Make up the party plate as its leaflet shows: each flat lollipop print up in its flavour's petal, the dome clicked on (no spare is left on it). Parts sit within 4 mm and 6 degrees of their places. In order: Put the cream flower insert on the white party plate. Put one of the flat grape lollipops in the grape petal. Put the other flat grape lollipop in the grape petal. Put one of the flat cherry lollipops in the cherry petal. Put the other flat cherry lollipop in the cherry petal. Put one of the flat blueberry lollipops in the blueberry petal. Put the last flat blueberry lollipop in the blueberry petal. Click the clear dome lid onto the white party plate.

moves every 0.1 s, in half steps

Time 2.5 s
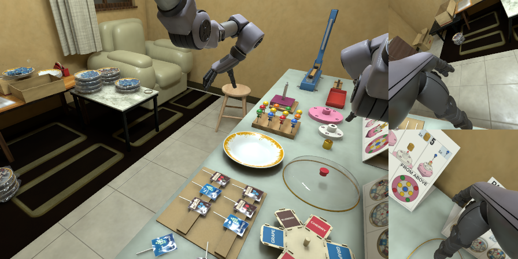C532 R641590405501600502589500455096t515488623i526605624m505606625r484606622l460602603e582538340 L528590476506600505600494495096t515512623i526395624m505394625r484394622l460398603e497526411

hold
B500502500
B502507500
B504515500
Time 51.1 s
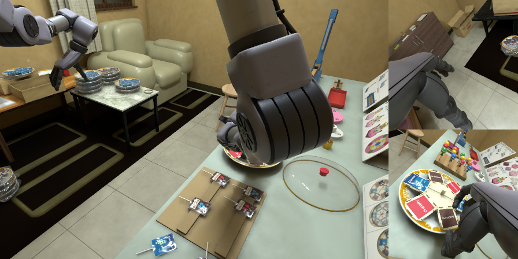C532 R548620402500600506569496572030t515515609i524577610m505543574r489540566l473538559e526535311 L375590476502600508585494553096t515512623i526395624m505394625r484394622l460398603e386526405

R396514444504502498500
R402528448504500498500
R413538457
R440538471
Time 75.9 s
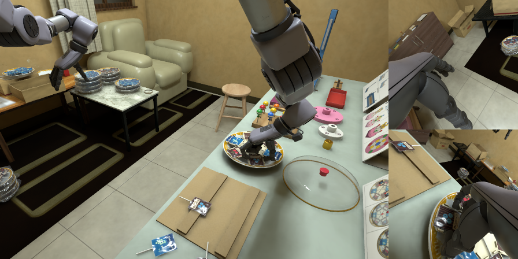C532 R558631409497600494403498523030t515515608i524577610m505543574r489540566l473538560e547533361 L375590476502600508585494553096t515512623i526395624m505394625r484394622l460398603e386526405

R489470489500492500500
R474458474500482500500
R447458454500466500500
R425464436500454500500
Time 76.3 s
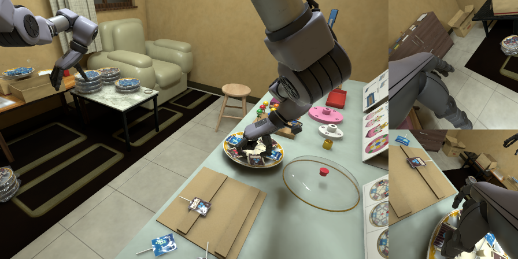C532 R550623402499600494400499505030t515515608i524577610m505543574r489540566l473538560e551531347 L376590476502600508585494553096t515512623i526395624m505394625r484394622l460398603e386526405

R410476425500446500500
R404486418500442500500
R408496421500442500500
R406502418500440500500
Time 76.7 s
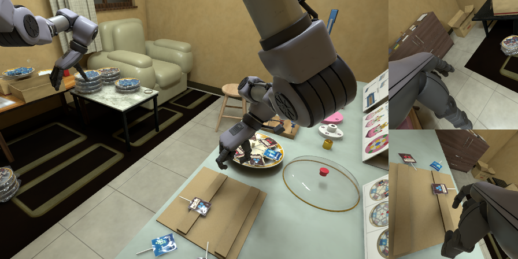C532 R530620384503600495408500461030t515515608i524577610m505543574r489540566l473538560e544533331 L375590476502600508585494553096t515512623i526395624m505394625r484394622l460398603e386526405

R410512421500442500500
R414520423502444500500
R418528425500448500500
R427536436498456500500
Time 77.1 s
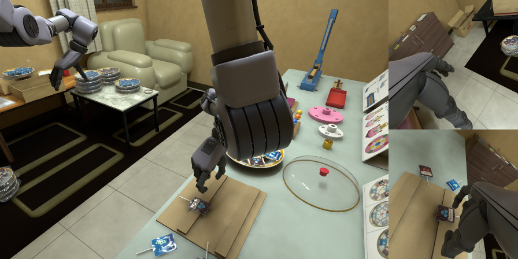C532 R512625368504600498430501429030t515515608i524577610m505543574r489540566l473538560e520541319 L375590476502600508585494553096t515512623i526395624m505394625r484394622l460398603e386526405

R445534456498466500500
R466528473498478500500
R485516489
R494506498500498498500
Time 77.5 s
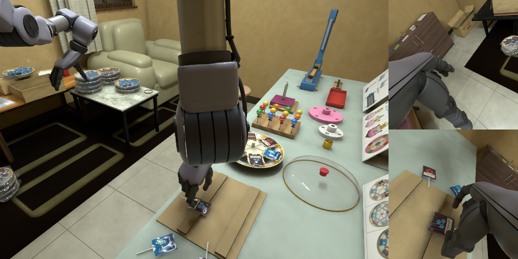C532 R505630363504600497440500420030t515515608i524577610m505543574r489540566l473538560e505544318 L375590476502600508585494553096t515512623i526395624m505394625r484394622l460398603e386526405

hold
hold
R502508500t500498502i500502502
R502516500
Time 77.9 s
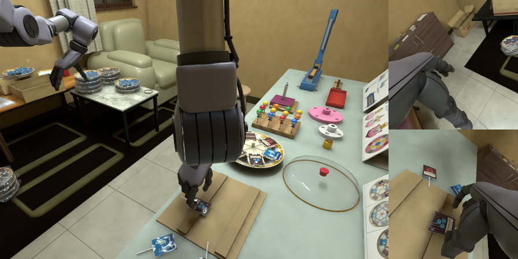C532 R506631363505600498440501420032t515514610i524578611m505543574r489540566l473538560e505544318 L375590476502600508585494553096t515512623i526395624m505394625r484394622l460398603e386526405

R502526500500498500500t500498502
R500532498
R500534498
R500528498
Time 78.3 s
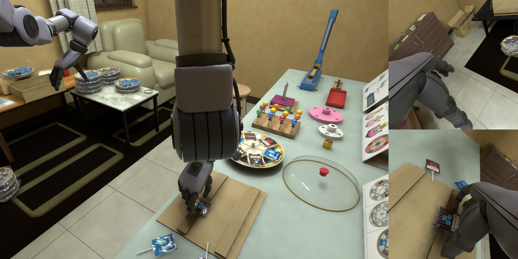C532 R506638363505600498441501419033t515513611i524579612m505543574r489540566l473538560e504545321 L375590476502600508585494553096t515512623i526395624m505394625r484394622l460398603e386526405

R500518500
R500510500
Ri500500501
hold
Rt500500501
Ri500500502
Rt500502498i500497499
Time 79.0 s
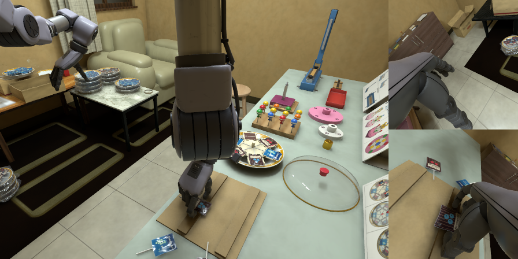C532 R506639363505600497441501419033t515513610i524579611m505543574r489540566l473538560e503546322 L375590476502600508585494553096t515512623i526395624m505394625r484394622l460398603e386526405

Rt500506498i499494498
hold
Rt500501500i500499500
Rt500503500i500497500m500500498r500500498l500500498
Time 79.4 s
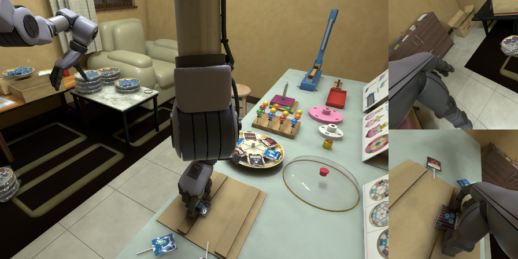C532 R506639362505600497441501419027t515517608i524575609m505543574r489540566l473538560e503546322 L375590476502600508585494553096t515512623i526395624m505394625r484394622l460398603e386526405

R500498502m500500497r500500497
R502492502m500500497r500500497l500500497
R506480504502508504500m500500497r500500497
R511468509504518506500t500502499i500498499r500501498l500501498
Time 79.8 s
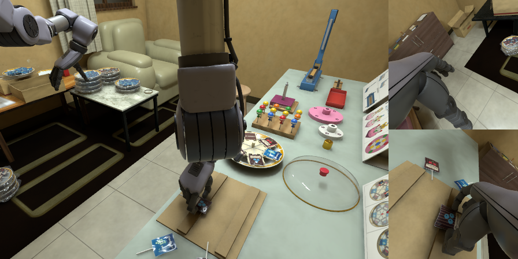C532 R506637363503600498439501421025t515519609i523573610m505543571r489540563l473538557e505545321 L375590476502600508585494553096t515512623i526395624m505394625r484394622l460398603e386526405

R522458522504536504500m500500498
R527458534504556504500
R532462549504572500500i500498500
R534466555500582494500
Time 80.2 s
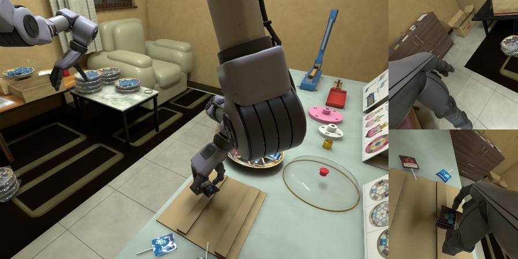C532 R513628372503600500410503457024t515519608i523573609m505543569r489541561l473539556e523540317 L375590476502600508585494553096t515512623i526395624m505394625r484394622l460398603e386526405

R531474559499586492500i500499500m500500501
R531480561499590492500r500499501l500499501
R533484561499590492500t500501500m500500502
R533488559499588492500r500499502l500499502
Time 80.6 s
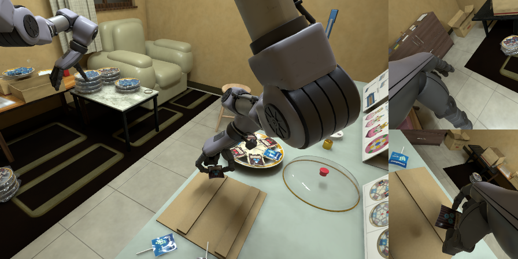C532 R519624383508600494401509513024t515520608i523573610m505543570r489540562l473538556e537533317 L375590476502600508585494553096t515512623i526395624m505394625r484394622l460398603e386526405

R535490559501588492500m500500502
R535492559502586494500
R538492557504582498500r500500501
R538494553504578500500m500500501l500500501
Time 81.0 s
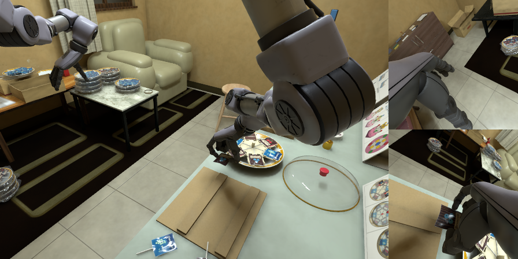C532 R528622397505599489435512575024t515520608i523573610m505543572r489540564l473538558e540531316 L375590476502600508585494553096t515512623i526395624m505394625r484394622l460398603e386526405

R536494551504576500500r500500501
R534494553504574502500
R534496551504570502500
R536496549502566502500
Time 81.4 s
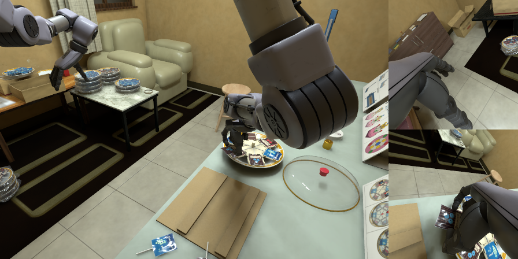C532 R535620408497599490483510598024t515520608i523573610m505543573r489540565l473538559e536533317 L375590476502600508585494553096t515512623i526395624m505394625r484394622l460398603e386526405

R532498549502566502500
R532500549502568502500
R534502549502570500500
R536502551500572498500
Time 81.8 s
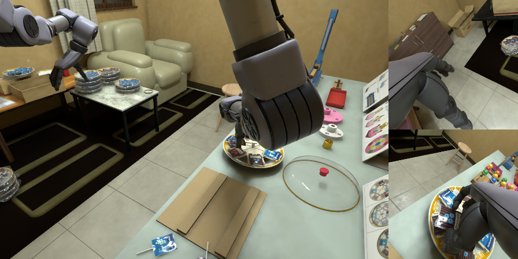C532 R542620419490599493532509594024t515520608i523573610m505543573r489540565l473538559e531538323 L375590476502600508585494553096t515512623i526395624m505394625r484394622l460398603e386526405

R534502553502576498500
R536502555502580496500
R536504553502584494500
R536506555505588492500
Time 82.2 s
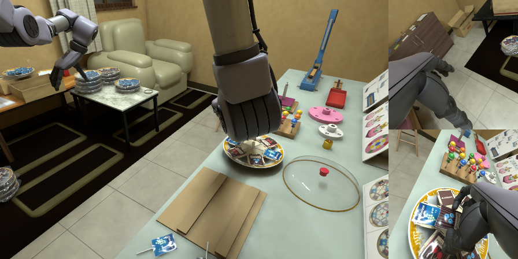C532 R550621431490600501580507559024t515520608i523573610m505543573r489540565l473538559e523545336 L375590476502600508585494553096t515512623i526395624m505394625r484394622l460398603e386526405

R534508555507588492500
R534508555505588490500
R530508553501582492500
R526510552498576494500
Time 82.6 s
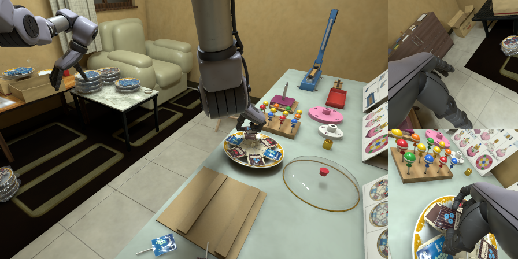C532 R558623442498600508600502500024t515520608i523573610m505543573r489540565l473538559e515548360 L375590476502600508585494553096t515512623i526395624m505394625r484394622l460398603e386526405

R519508538494554496500
R510506523494534498500
R503504508496516500500
hold
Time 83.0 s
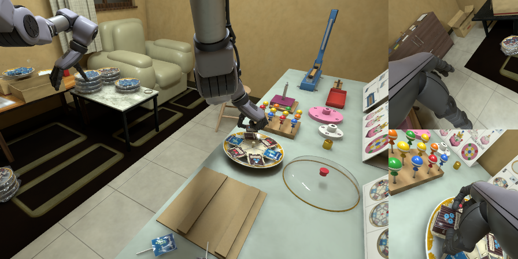C532 R560624447500600505598501478024t515520608i523573610m505543573r489540565l473538559e512545377 L375590476502600508585494553096t515512623i526395624m505394625r484394622l460398603e386526405

hold
hold
R500506500500500498500
R500514500500502498500
R500524500500502498500
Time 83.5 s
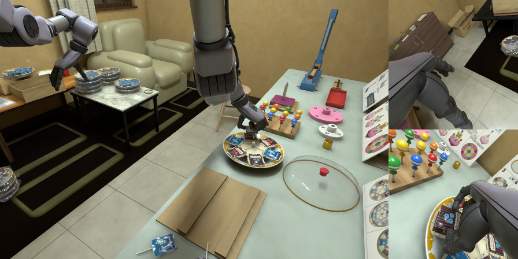C532 R560625446501600505597500478024t515520608i523573610m505543573r489540565l473538559e512544378 L375590476502600508585494553096t515512623i526395624m505394625r484394622l460398603e386526405

R500528500502502498500
R498528496
R498524496
R500514500
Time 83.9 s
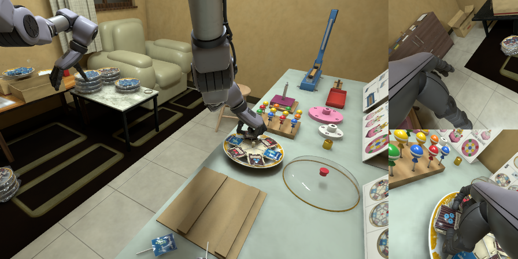C532 R560632446502600506597500476024t515520608i523573610m505543573r489540565l473538559e511543382 L375590476502600508585494553096t515512623i526395624m505394625r484394622l460398603e386526405

R500508500
hold
hold
hold
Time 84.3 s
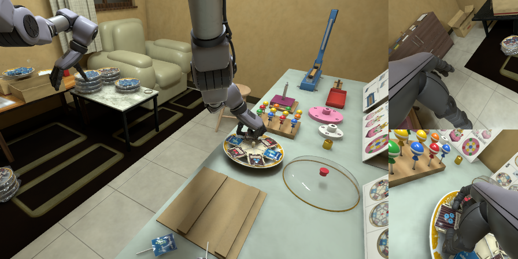C532 R560633446502600506597499477024t515520608i523573609m505543573r489540565l473538559e510543383 L375590476502600508585494553096t515512623i526395624m505394625r484394622l460398603e386526405

hold
Rt501500500i500499500m500500501
Rt500499500i500501500r500500501
Rt500497500i500503500l500500501
Rt500496500i500504500m500500501r500500501
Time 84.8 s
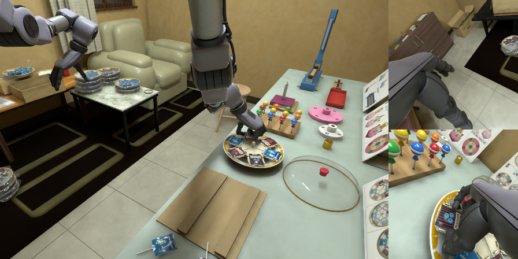C532 R560633446502600506597500477026t515518608i523574610m505543574r489540565l473538559e510543383 L375590476502600508585494553096t515512623i526395624m505394625r484394622l460398603e386526405

hold
hold
hold
R500494502
R500488502
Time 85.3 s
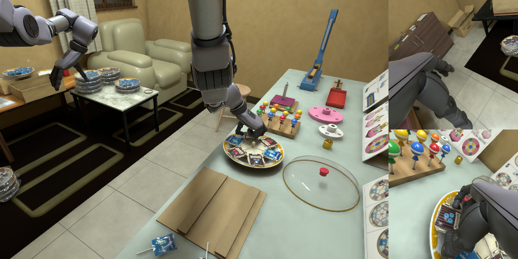C532 R560632446502600506597500477030t515515608i524577610m505543574r489540566l473538559e511543382 L375590476502600508585494553096t515512623i526395624m505394625r484394622l460398603e386526405

R502472500
R502456500
R502442500500502500500
R500438500
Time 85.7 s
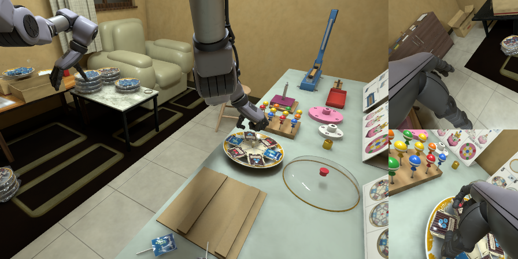C532 R560623446502600506597499476030t515515608i524577610m505543574r489540566l473538559e512545376 L375590476502600508585494553096t515512623i526395624m505394625r484394622l460398603e386526405

R500450498
R498466498
hold
R500496500
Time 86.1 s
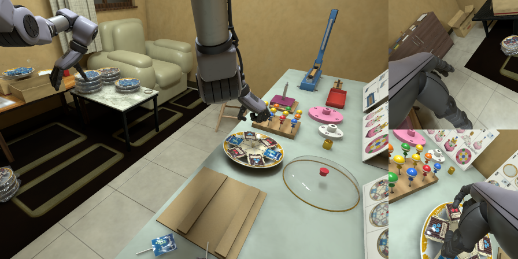C532 R560615446502600506597499476030t515515608i524577610m505543574r489540566l473538559e514546372 L375590476502600508585494553096t515512623i526395624m505394625r484394622l460398603e386526405

hold
hold
R511502489498492494500t500502500i500498500
R524500472497484486500
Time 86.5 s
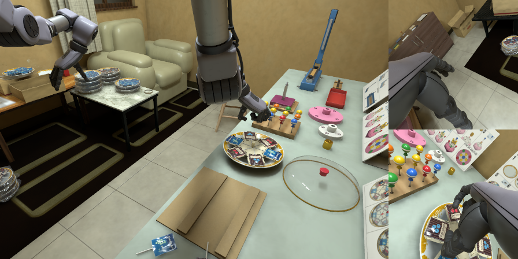C532 R561615445504600506598498478030t515516608i524577610m505543574r489540566l473538559e514546371 L375590476502600508585494553096t515512623i526395624m505394625r484394622l460398603e386526405

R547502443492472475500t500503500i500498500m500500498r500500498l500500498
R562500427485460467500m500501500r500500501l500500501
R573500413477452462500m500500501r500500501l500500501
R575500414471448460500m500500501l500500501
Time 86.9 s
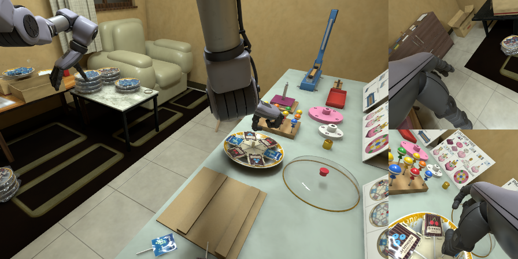C532 R574615430525597498597475507026t515518608i523575610m505544574r489540566l473538560e520547354 L375590476502600508585494553096t515512623i526395624m505394625r484394622l460398603e386526405

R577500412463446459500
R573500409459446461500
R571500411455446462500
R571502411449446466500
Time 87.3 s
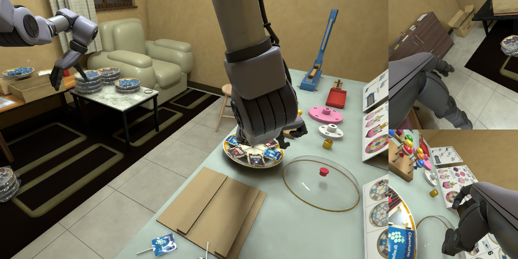C532 R589614413552584488577459548026t516519608i523575610m505544574r489540566l473538560e530542336 L375590476502600508585494553096t515512623i526395624m505394625r484394622l460398603e386526405

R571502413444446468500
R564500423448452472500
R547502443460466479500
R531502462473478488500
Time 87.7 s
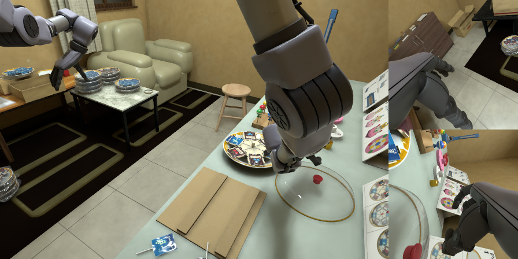C532 R605614394577561483540474588026t515519608i523575610m505544574r489540566l473538560e541534325 L375590476502600508585494553096t515512623i526395624m505394625r484394622l460398603e386526405

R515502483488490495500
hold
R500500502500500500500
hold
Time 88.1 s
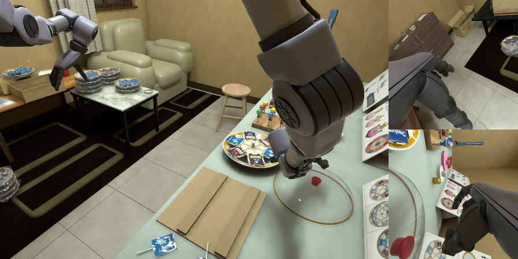C532 R607614392579558483535478591026t515519608i523575610m505544574r489540566l473538560e542532324 L375590476502600508585494553096t515512623i526395624m505394625r484394622l460398603e386526405

R498500498
R489500489
R475502480
R461502465
